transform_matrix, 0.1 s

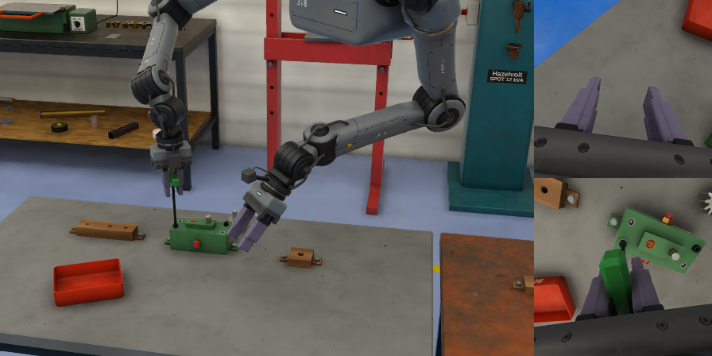R 340 -274 166, 0 0 -100, -97 26 0, 22. L 354 57 179, 62 -12 -78, -18 -98 0, 52. Base. Camera 1127 1268 971, -52 -75 -41, -82 57 0
right matrix: -0.257 -0.967 -0.003 0.340 -0.967 0.257 0.002 -0.274 -0.001 0.003 -1.000 0.166; gripper: 0.022
left matrix: 0.765 -0.178 0.620 0.354 -0.135 -0.984 -0.115 0.057 0.630 0.004 -0.776 0.179; gripper: 0.052
base: 0.000 0.000 0.000

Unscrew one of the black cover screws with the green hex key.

right matrix: -0.662 -0.750 -0.001 0.340 -0.750 0.662 0.003 -0.274 -0.002 0.002 -1.000 0.167; gripper: 0.000
left matrix: 0.764 -0.180 0.620 0.354 -0.137 -0.984 -0.117 0.057 0.631 0.005 -0.776 0.179
